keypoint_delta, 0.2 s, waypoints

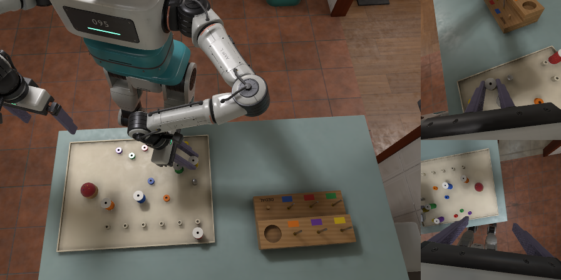R -443 787 378, 0 100 0, -97 0 25, 128. L -60 986 337, 49 87 -8, -17 0 -99, 31. Base. Camera 1030, 0 92 38, 100 0 0

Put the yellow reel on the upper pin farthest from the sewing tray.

L502497499501499505500499496
